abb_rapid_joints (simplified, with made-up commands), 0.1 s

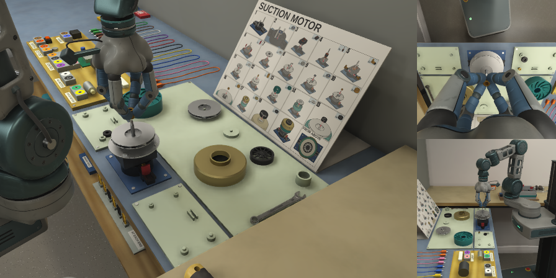R joints 60 -79 -14 130 0 64 -15, 376 -68 957, 0 0 -100, 84 55 0, 10, tips 0 -14 157, 14 0 157, 0 15 157, -15 0 157. Torso joints 538. Base. Camera 22 -642 1349, 58 57 -58, 71 -71 1
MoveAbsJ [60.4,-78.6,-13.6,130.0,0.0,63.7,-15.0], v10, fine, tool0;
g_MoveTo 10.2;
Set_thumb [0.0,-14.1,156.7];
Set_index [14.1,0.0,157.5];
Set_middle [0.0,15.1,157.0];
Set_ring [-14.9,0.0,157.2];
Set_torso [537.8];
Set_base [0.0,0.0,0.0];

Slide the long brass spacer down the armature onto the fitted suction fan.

MoveAbsJ [60.4,-78.4,-13.4,130.0,0.0,63.3,-14.9], v10, fine, tool0;
g_MoveTo 0.0;
Set_thumb [0.0,-7.4,153.4];
Set_index [2.5,0.0,151.4];
Set_middle [0.0,4.0,151.3];
Set_ring [-3.2,0.0,151.2];
Set_base [-0.1,0.0,0.0];
